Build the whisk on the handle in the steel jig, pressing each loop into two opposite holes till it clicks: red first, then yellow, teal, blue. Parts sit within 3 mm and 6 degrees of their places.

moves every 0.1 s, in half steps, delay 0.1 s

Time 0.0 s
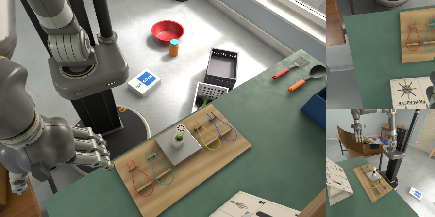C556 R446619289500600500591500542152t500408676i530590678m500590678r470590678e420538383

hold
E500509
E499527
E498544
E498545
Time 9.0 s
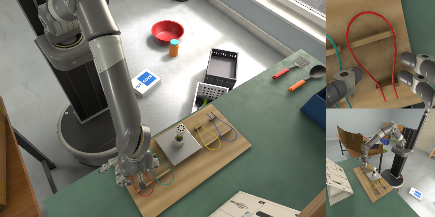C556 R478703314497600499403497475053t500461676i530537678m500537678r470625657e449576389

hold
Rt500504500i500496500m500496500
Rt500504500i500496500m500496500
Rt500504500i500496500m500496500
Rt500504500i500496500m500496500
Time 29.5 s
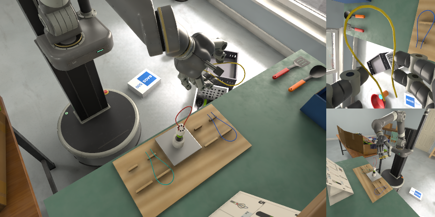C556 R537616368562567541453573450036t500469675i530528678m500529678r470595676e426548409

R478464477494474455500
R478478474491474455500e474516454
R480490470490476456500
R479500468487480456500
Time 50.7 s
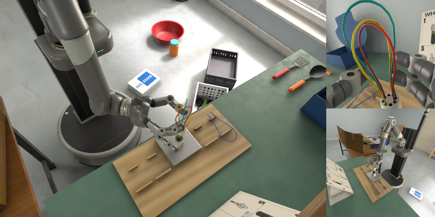C556 R515661346597502477477531408034t500470675i530527678m500528678r470598675e430565386

R500508500
R500510500
R500510500
R500510500
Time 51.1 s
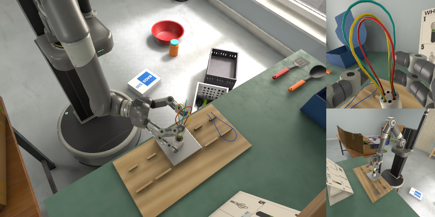C556 R515663346597502477477531408034t500470675i530527678m500528678r470598675e431567385

R499510498
R499508498
R500504500
hold
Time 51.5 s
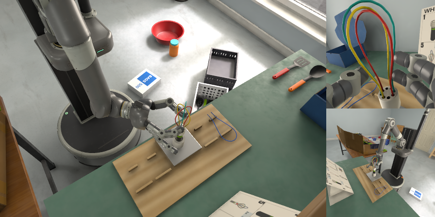C556 R515665346597502477477531408034t500470675i530527678m500528678r470598675e431568383

R500500500
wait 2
Rt500504499i500497499m500497499
Rt500501500i500499500m500499500
Rt500498500i500502500m500502500
Rt500497500i500503500m500503500
Rt500496500i500504500m500504500
Rt500494500i500506500m500506500r500508496
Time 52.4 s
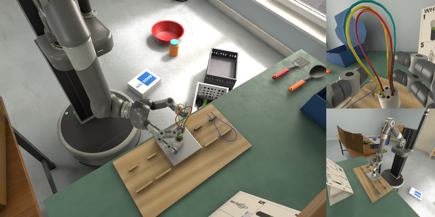C556 R515665346597502476477531408039t500468676i530530678m500530678r470598675e431568383

Rr500515491
Ri500504500r500514491
Rr500511492
Rm500501500r500511491
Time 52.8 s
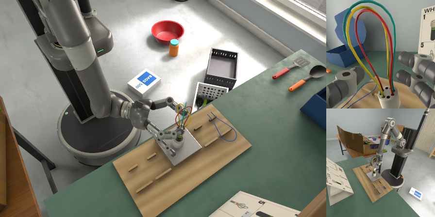C556 R515665346597502476477531408049t500462676i530536678m500535678r470613667e431568383

R496500501r500511491
R487498503
R477492506r500505496e494490505
R464482510e486480512
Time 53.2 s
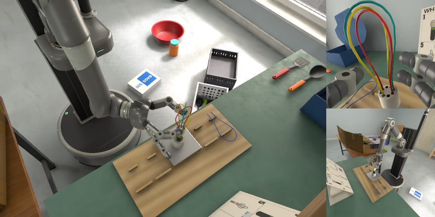C556 R512664347597502476477531408050t500462676i530536678m500536678r470624658e430567384

R458464509
R454442504
R465424498
R481410490
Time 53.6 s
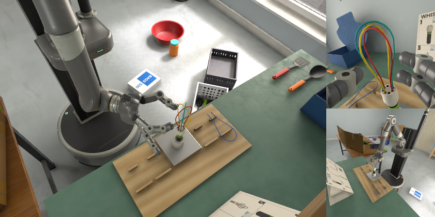C556 R504654348597502476477531408050t500462676i530536678m500536678r470625657e422557392

R502410477
R525418464e488466554
R542442457
R553472458
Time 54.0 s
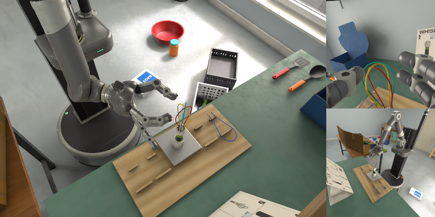C556 R508635341597502477477531408050t500462676i530536678m500536678r470625657e419549403

R546498464
R533516477
R519522489
R507520496
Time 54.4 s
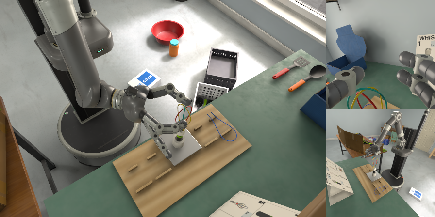C556 R516636335597502477477531408050t500462676i530536678m500536678r470625657e423552399

R500516500
R500514500
R500516500
R500518500
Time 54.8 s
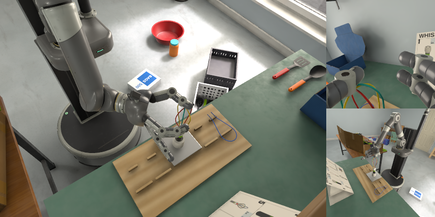C556 R516639335597501477477531408052t500460676i530536678m500536678r470625657e424554397

R500522500
R500524500
R499524498t500506499
hold
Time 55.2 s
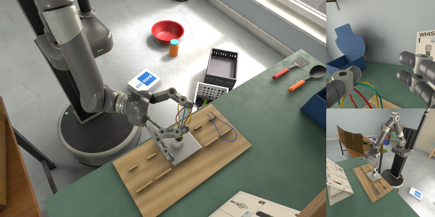C556 R516640335597501477478533408056t500456676i530536678m500536678r470625657e424555396

Rt500509499
Rt500510499
Rt500511499
R500516500t500507499i500499500
R501506502494502505500t500502499i500500501
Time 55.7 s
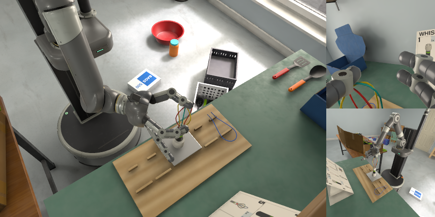C556 R516640335597502476477533409055t500457676i530536678m500536678r470625657e424554396

R509492508492504509500t500507498i500495499m500495499r500498502
R524474516492504512500t500515497i500489498m500489498r500494505
R541460521491506518500t500522494i500483495m500483496r500493506
R553458523491510523500t500500501i500504501m500504501r500502498
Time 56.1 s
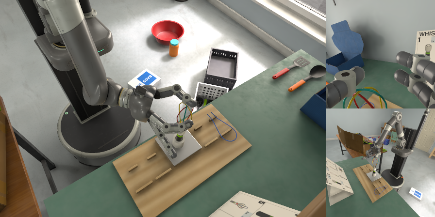C556 R521635338596509473472528408033t500469674i530526676m500526676r470620661e423549406

R560466525493510526500
R563474525497510528500
R563482525499512530500
R561488530502512530500
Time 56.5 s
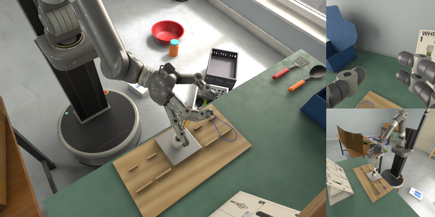C556 R535629343590527465460518410048t500464676i530535678m500535678r470624657e423543419

R563496531504512530500e513492541
R560506531509514529500t500499500
R559514534510516528500
R557522533513516528500
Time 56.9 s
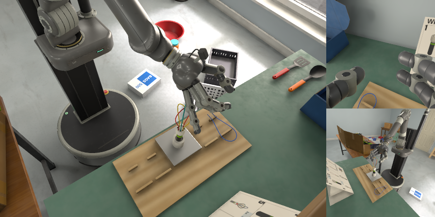C556 R548631350578548459448513416049t500463676i530535678m500535678r470625657e427543426

R552530534519518529500
R547536534522522529500
R542544538522524529500
R536552537524524529500
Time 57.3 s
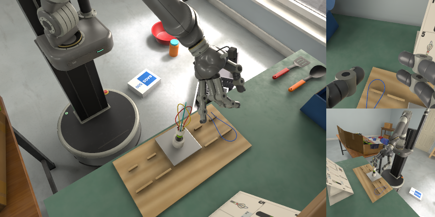C556 R558639358559569458433512427049t500463676i530535678m500535678r470625657e439547427

R530560535529526528500
R521566532532528528500
R517572533533526530500e571560469
R513578531534526529500
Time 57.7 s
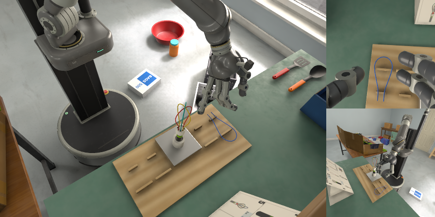C556 R563654366533589468417511445049t500463676i530535678m500535678r470625657e454558423

R506584523534526529500
R502590522534524529500
R498594517532520526500
R495590509526516522500
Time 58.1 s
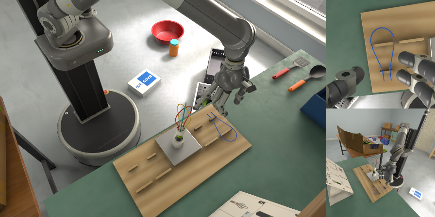C556 R564674371509599488407504464049t500463676i530535678m500535678r470625657e470578415

R494578505520512517500
R494562502512506511500
R493544501506502508500
R494528499504502505500
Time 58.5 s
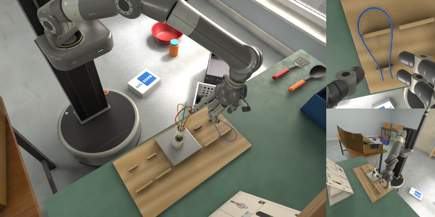C556 R562689373497600499405497470049t500463676i530535678m500535678r470625657e476592411

R499516498
hold
hold
hold
hold
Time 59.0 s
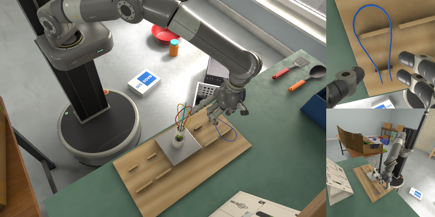C556 R562690372497600499405497470049t500463676i530535678m500535678r470625657e477593410

R500508500
R500516500
R498528501
R498536501
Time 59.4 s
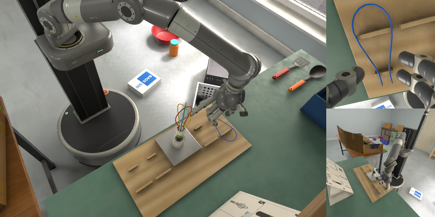C556 R562695373497600499405497470049t500463676i530535678m500535678r470625657e478595410

R497536500
R499530498
R500522500
R500516500500500500500
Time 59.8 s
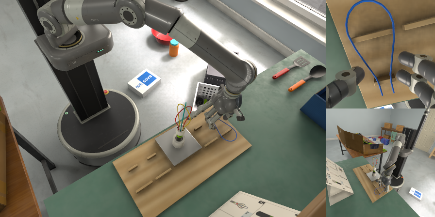C556 R562701372497600499405497470049t500463676i530535678m500535678r470625657e479598410

R500512500
R499510498
hold
hold
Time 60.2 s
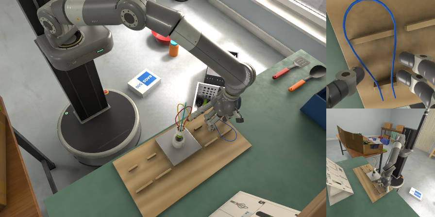C556 R562703372497600499405497470049t500463676i530535678m500535678r470625657e479599409

hold
Rt500505500i500495500m500495500
hold
Ri500495500m500495500
Rt500505500i500495500m500495500
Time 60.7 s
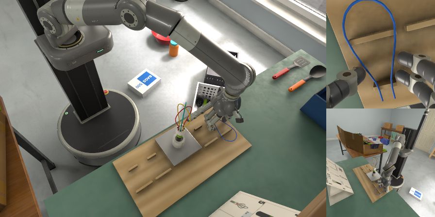C556 R562703372497600499405497470041t500467676i530531678m500531678r470625657e479599409

Rt500505500i500495500m500495500
Ri500495500m500495500
Rt500501500i500498500m500499500
Rt500504499i500497499m500497499r500496503
Rt500507498i500495498m500495498r500493506
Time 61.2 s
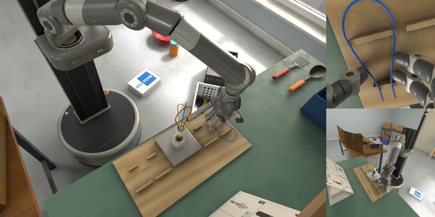C556 R562703372497600499405497470036t500469676i530528679m500528678r470622659e479599409

Rt500508498i500494498r500493506
R498494501t500509497i500494498m500494498r500492506
R500482503500500497500t500509498m500494499r500492506
R501466502501500494500r500492506
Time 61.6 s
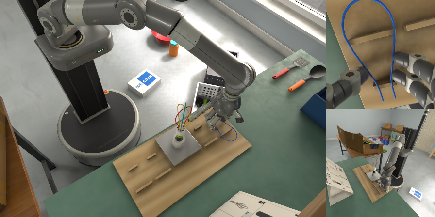C556 R562701373498600499405498470034t500470676i530527678m500527678r470614665e478597410

R500450500499498490500t500508498r500492505e475452495
R498432501500498484500r500492505e461430494
R498410501499498477500r500492505e446412498
R497396503501498470500r500492505
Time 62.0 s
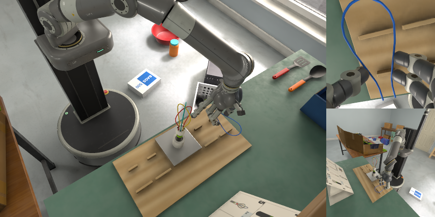C556 R562684373513599499406512469034t500470676i530527678m500528678r470604672e470582409

R493390501499498464500
R490388498495500460500
R489390499492500457500
R489398499491502455500
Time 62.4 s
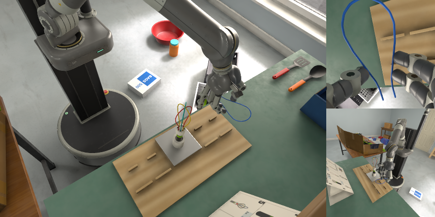C556 R561662373540592495413536467034t500470676i530527678m500528678r470599675e450560411

R487408497487506456500
R486418496483508457500
R486424496479510460500
R484432493479512463500
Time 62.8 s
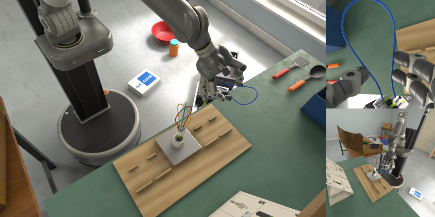C556 R559642372566573481426558465034t500470676i530527678m500528678r470599675e432547418

R482438494478514464500
R481444495476516465500
R478448495476518465500
R475450492476520468500
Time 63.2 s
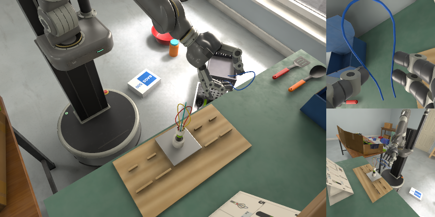C556 R555629370579548462440570462034t500470676i530527678m500528678r470599675e424541428

R474454488475522474500
R473460489475526479500
R471468488474530485500
R471474488477534491500
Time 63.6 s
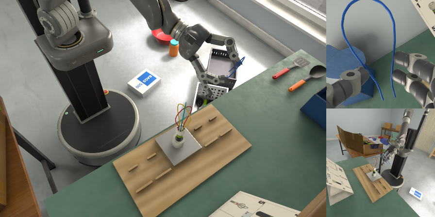C556 R547618367574523437443572460034t500470676i530527678m500528678r470599675e423540435

R473480486479536497500
R472484485478538502500
R470488483478542508500
R469494482481544511500
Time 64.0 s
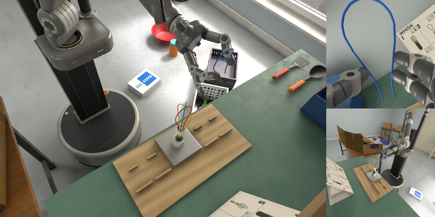C556 R540614363556515418432565466034t500470676i530527678m500528678r470599675e428541438

R469498479483544517500
R468504474485544520500
R468510472485546520500
R470514470487544522500
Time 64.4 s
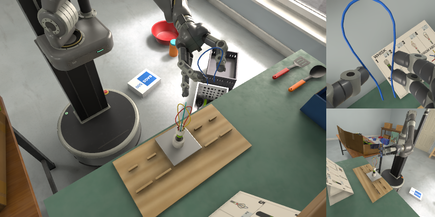C556 R531615357524510403416551484034t500470676i530527678m500528678r470599675e439546438

R471518472489544525500
R471520472491540523500
R474522472493536519500
R477522475494530515500
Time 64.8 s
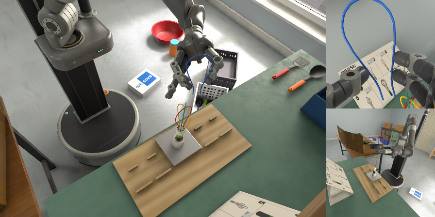C556 R523619351493504400407535508034t500470676i530527678m500528678r470599675e452554437

R480522480495524512500
R484516487496518508500
R489512491498512504500
R493506495500506503500
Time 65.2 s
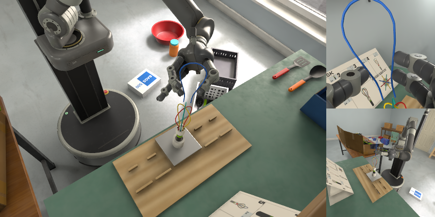C556 R519623348479501402406529521034t500470676i530527678m500528678r470599675e459560437

R497502497
hold
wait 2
R500504500502502499500
R499510498505502496500
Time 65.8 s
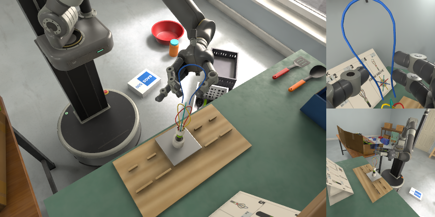C556 R519623348478501403407529522034t500470676i530527678m500528678r470599675e460560436

R499512498
R497514500
R498524501
R500534500
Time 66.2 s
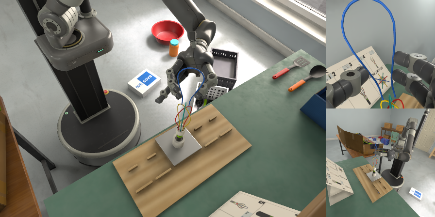C556 R519626348477503403407529523034t500470676i530527678m500528678r470599675e461561436

R500546500
R500556500
R500562500
R500562500
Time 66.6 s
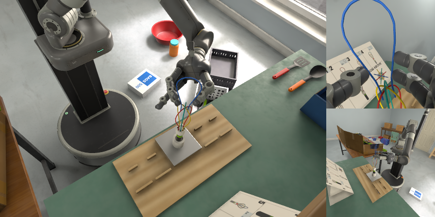C556 R519637348477503403407529523034t500470676i530527678m500528678r470599675e467567436

R500560500
R500558500
R500552500
R499544498
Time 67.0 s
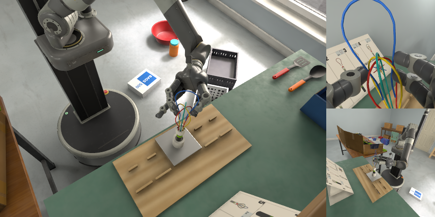C556 R519650348477503403407529523034t500470676i530527678m500528678r470599675e473575436

R499534498
R498526501
R500518503e506510492
R500510500
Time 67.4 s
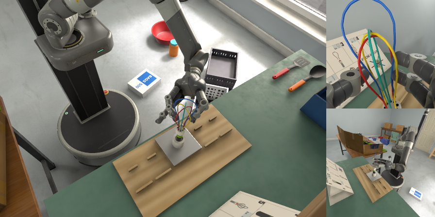C556 R519657348477503403407529523034t500470676i530527678m500528678r470599675e476578435

R500504497
R500502500
hold
hold
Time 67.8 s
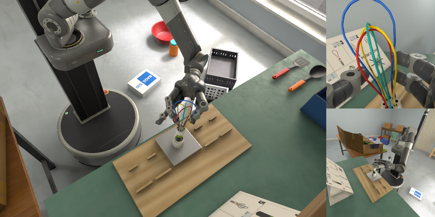C556 R519658348477503403407529523034t500470676i530527678m500528678r470599675e476579435

hold
R499504498502502499500
R499508498
R500508500
R500506500
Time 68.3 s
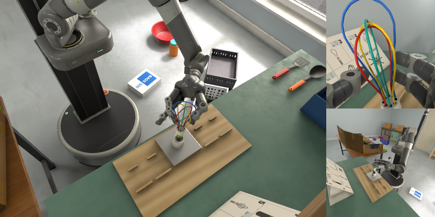C556 R519660348477504403407530524034t500470676i530527678m500528678r470599675e477580435

R500506500
R499508498
R500510500
R500510500
